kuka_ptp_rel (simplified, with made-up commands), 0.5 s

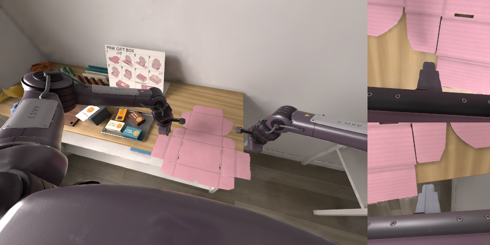R joints 91 48 -121 101 -53 -13 51, 488 -241 920, 18 0 -98, 98 -2 18, 0. L joints 82 40 -111 96 -57 -17 52, 495 180 906, 18 -1 -98, -98 1 -18, 0. Torso joints 852. Base. Head 12 55. Camera 128 14 1552, 56 12 -82, 21 -98 0

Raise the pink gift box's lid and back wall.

R: PTP_REL {A1 3.28, A2 10.26, A3 -4.02, A4 8.48, A5 15.51, A6 -6.72, A7 -18.11}
R: GRIP(15.0)
L: PTP_REL {A1 -3.01, A2 6.49, A3 2.33, A4 11.68, A5 5.04, A6 -8.80, A7 14.04}
L: GRIP(26.6)
SET_torso({t1 -1.2})
